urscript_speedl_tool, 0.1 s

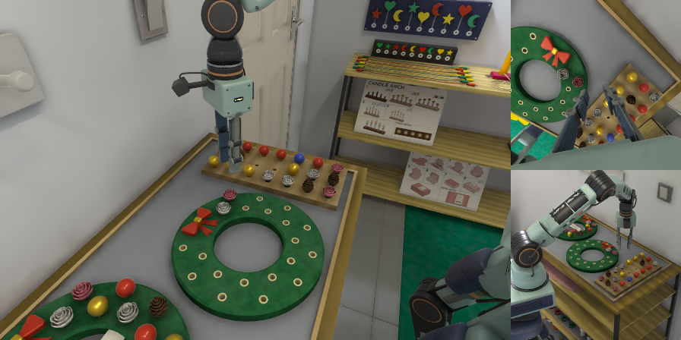R -52 364 536, 0 100 0, -51 0 86, 35. Base. Camera 471, 1 59 81, 100 -1 0

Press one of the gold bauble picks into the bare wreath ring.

speedl(in_tool([-0.078, 0.165, 0.014, -0.01, 0.01, 0.43]), a=5)
rq_move(190)
set_base([0.000, 0.000, 0.00])
